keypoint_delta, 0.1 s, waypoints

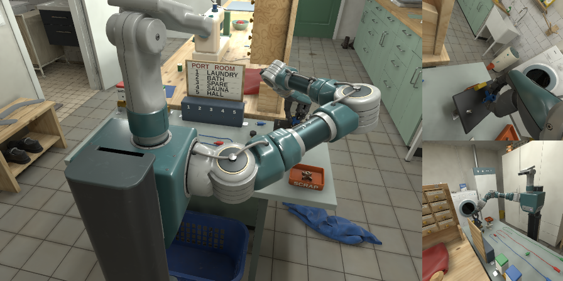R 313 560 930, 6 100 -6, 93 -4 37, 15, tips 15 31 124, 23 59 125, 7 62 125, -10 43 56, -22 42 51. Base. Camera 1558, 0 58 82, 100 0 0

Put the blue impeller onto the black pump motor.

R500512500513499505487501495t503531487i498485494m499484493r500499500l501499501 B500500500
